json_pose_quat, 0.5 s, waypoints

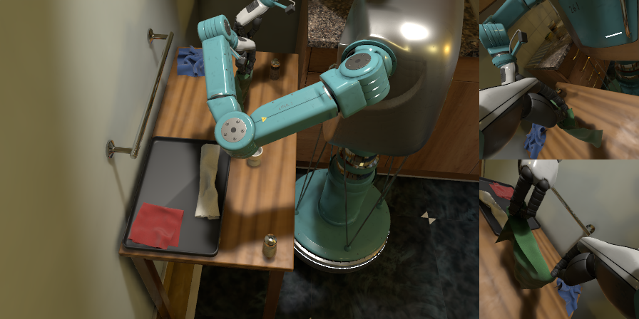R 438 -64 242, 0 0 -100, 84 54 0, 0, tips 9 53 119, 19 43 121, 2 58 126. L 398 88 258, 0 0 -100, 26 96 0, 0, tips 18 -45 122, 25 -56 126, 4 -51 123. Base. Camera 83 983 1107, 20 -56 -81, -94 -34 0
{"right": {"position": [0.438, -0.064, 0.242], "rotation": [0.000, -0.479, -0.878, 0.002], "gripper": 0.000, "thumb": [0.009, 0.053, 0.119], "index": [0.019, 0.043, 0.121], "middle": [0.002, 0.058, 0.126]}, "left": {"position": [0.398, 0.088, 0.258], "rotation": [0.002, -0.133, -0.991, -0.001], "gripper": 0.000, "thumb": [0.018, -0.045, 0.122], "index": [0.025, -0.056, 0.126], "middle": [0.004, -0.051, 0.123]}, "base": [0.000, 0.000, 0.000]}

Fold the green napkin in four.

{"right": {"position": [0.425, -0.068, 0.241], "thumb": [0.018, 0.065, 0.113], "index": [0.019, 0.037, 0.118], "middle": [0.004, 0.046, 0.121]}, "left": {"position": [0.386, 0.084, 0.248], "rotation": [0.001, -0.226, -0.974, 0.000], "gripper": 0.001, "thumb": [0.018, -0.065, 0.113], "index": [0.019, -0.040, 0.118], "middle": [0.005, -0.047, 0.121]}}
